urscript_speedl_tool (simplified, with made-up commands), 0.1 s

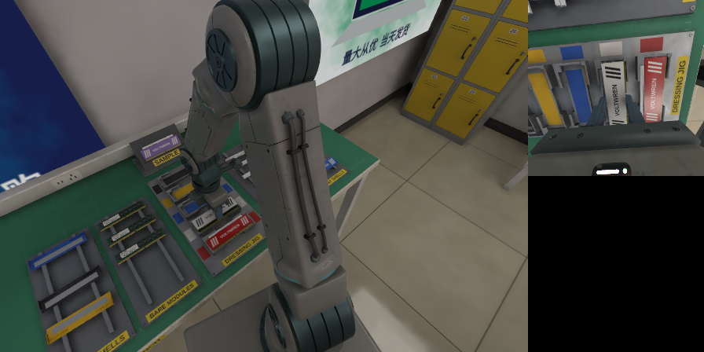R -142 633 417, 0 100 0, 64 0 -77, 34. Base. Camera 674, 0 76 65, 100 0 0

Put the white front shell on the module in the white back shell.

speedl(in_tool([-0.001, 0.001, 0.032, 0.00, 0.00, 0.00]), a=5)
rq_move(198)
set_base([0.000, 0.000, 0.00])
